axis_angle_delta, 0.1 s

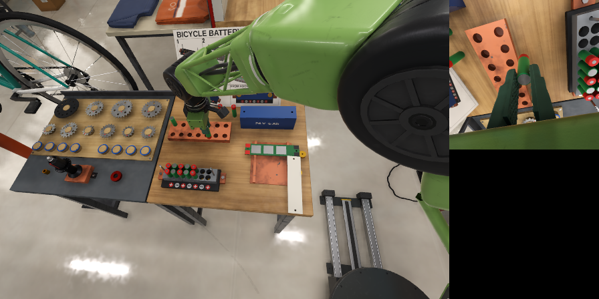R 977 43 127, 0 0 -100, -64 77 -1, 17. Camera 595 225 727, 41 -25 -88, -69 -71 -12

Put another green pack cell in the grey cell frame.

position: -3.0 4.6 1.0; rotation: 0.70 0.71 -0.05 0.3; gripper: 1.0
